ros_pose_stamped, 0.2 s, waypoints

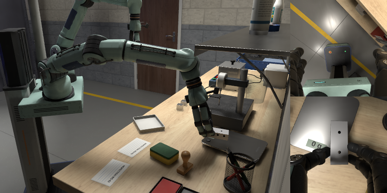R 683 -749 78, 27 -28 -92, -58 -81 7, 34, tips 0 -28 175, 15 29 177, -15 29 177. L 531 -39 288, 0 0 -100, 0 -100 0, 152, tips 0 92 177, 15 -91 178, -15 -91 178. Camera 252 -1510 524, 21 91 -35, 97 -23 -1
right_pose: {position: {x: 0.6831, y: -0.7491, z: 0.0778}, orientation: {x: 0.935, y: -0.295, z: 0.174, w: 0.094}}
right_gripper: {position: 0.0340}
right_thumb: {thumb_x: 0.0000, thumb_y: -0.0276, thumb_z: 0.1755}
right_index: {index_x: 0.0152, index_y: 0.0285, index_z: 0.1775}
right_middle: {middle_x: -0.0152, middle_y: 0.0292, middle_z: 0.1772}
left_pose: {position: {x: 0.5309, y: -0.0385, z: 0.2880}, orientation: {x: -1.000, y: 0.000, z: -0.001, w: 0.000}}
left_gripper: {position: 0.1523}
left_thumb: {thumb_x: 0.0000, thumb_y: 0.0920, thumb_z: 0.1766}
left_index: {index_x: 0.0152, index_y: -0.0906, index_z: 0.1780}
left_middle: {middle_x: -0.0152, middle_y: -0.0906, middle_z: 0.1780}

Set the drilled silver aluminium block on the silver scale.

right_pose: {position: {x: 0.7320, y: -0.7504, z: 0.0632}, orientation: {x: 0.943, y: -0.266, z: 0.183, w: 0.087}}
right_gripper: {position: 0.0191}
right_thumb: {thumb_x: 0.0000, thumb_y: -0.0060, thumb_z: 0.1674}
right_index: {index_x: 0.0152, index_y: 0.0109, index_z: 0.1722}
right_middle: {middle_x: -0.0152, middle_y: 0.0108, middle_z: 0.1720}
left_pose: {position: {x: 0.5307, y: -0.0385, z: 0.2882}, orientation: {x: -1.000, y: 0.000, z: 0.000, w: 0.000}}
